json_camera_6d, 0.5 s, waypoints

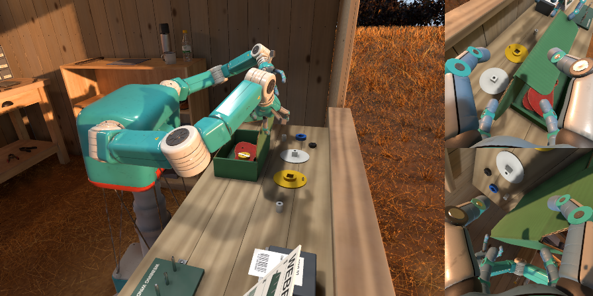R 164 -103 965, 29 36 89, -93 -10 34, 95, tips 0 -54 123, 53 0 123, 0 55 123, -53 0 123. L 209 -261 1197, 14 84 -52, -55 -37 -75, 93, tips 0 53 123, 53 0 123, 0 -53 124, -54 0 123. Base. Camera 1401, -5 -89 -45
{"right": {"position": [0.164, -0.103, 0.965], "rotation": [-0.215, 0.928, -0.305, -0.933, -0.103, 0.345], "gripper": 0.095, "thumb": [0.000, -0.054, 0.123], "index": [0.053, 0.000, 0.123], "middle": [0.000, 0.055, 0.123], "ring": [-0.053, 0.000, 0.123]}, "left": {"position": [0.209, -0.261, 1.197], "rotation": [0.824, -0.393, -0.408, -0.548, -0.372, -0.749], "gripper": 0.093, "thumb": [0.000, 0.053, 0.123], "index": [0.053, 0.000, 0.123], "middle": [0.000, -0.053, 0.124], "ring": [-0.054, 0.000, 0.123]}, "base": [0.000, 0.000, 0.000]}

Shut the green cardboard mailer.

{"right": {"position": [0.165, -0.101, 0.966], "rotation": [-0.212, 0.929, -0.304, -0.933, -0.100, 0.346], "gripper": 0.079, "thumb": [0.000, -0.053, 0.123], "index": [0.053, 0.000, 0.123], "middle": [0.000, 0.049, 0.123], "ring": [-0.053, 0.000, 0.123]}, "left": {"position": [0.237, -0.254, 1.167], "rotation": [0.945, -0.076, -0.319, -0.326, -0.314, -0.892], "gripper": 0.094, "thumb": [0.000, 0.054, 0.123], "index": [0.054, 0.000, 0.123], "middle": [0.000, -0.054, 0.124], "ring": [-0.054, 0.000, 0.123]}, "base": [0.001, 0.000, 0.000]}
